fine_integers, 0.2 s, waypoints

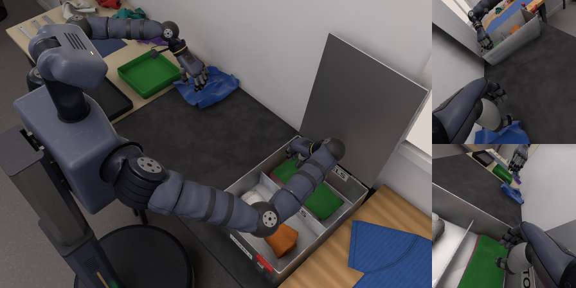R 587 -327 918, 1 4 -100, 21 98 4, 24, tips 15 27 125, 21 67 125, 4 66 126, -13 67 122, -28 68 109. L 539 155 973, 0 0 -100, -15 99 0, 30, tips 15 -24 124, 21 -69 125, 4 -70 125, -12 -70 121, -28 -72 109. Base. Camera -147 -738 2062, 41 45 -79, 73 -68 -1
58741,-32749,91813,3299,31226,677,2414,1468,2724,12462,2112,6664,12542,389,6612,12556,-1259,6685,12199,-2771,6849,10937,53936,15471,97300,-2377,31296,16,3009,1485,-2447,12422,2087,-6940,12544,447,-6973,12503,-1235,-6999,12147,-2783,-7197,10937,0,0,0

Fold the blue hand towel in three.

58537,-32596,93876,3308,31219,770,2403,1449,2739,12475,2112,6655,12542,387,6604,12559,-1257,6694,12198,-2798,6828,10936,53942,15473,97285,-2377,31296,14,3004,1504,-2474,12421,2085,-6960,12543,444,-6952,12533,-1237,-6993,12150,-2774,-7227,10935,-11,0,0
